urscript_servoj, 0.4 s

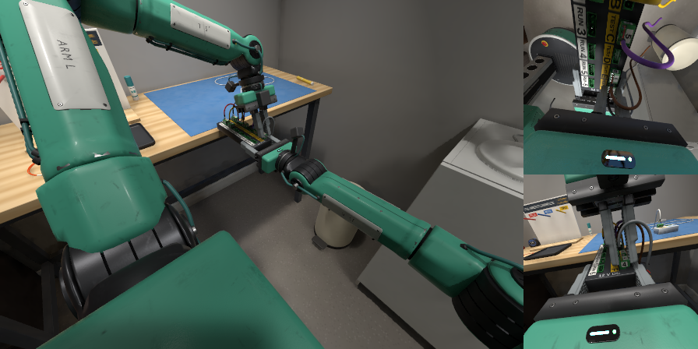R joints 77 -22 -93 68 -108 -4 6, 440 498 865, -2 100 1, 100 2 0, 70. L joints -6 130 -12 103 -29 67 -95, 464 484 893, 0 -36 -93, 100 1 0, 14. Torso joints 412. Camera 108 68 1210, 48 57 -66, 77 -64 0
servoj([1.3420, -0.3834, -1.6266, 1.1841, -1.8840, -0.0692, 0.1056]) # right
rq_move(93) # right
servoj([-0.0961, 2.2707, -0.2047, 1.8033, -0.5076, 1.1751, -1.6631]) # left
rq_move(223) # left
set_torso([0.412])

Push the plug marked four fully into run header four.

servoj([1.3391, -0.3837, -1.6259, 1.1834, -1.8854, -0.0751, 0.1038]) # right
rq_move(116) # right
servoj([-0.0836, 2.2778, -0.1985, 1.7949, -0.5005, 1.1975, -1.6588]) # left
rq_move(255) # left
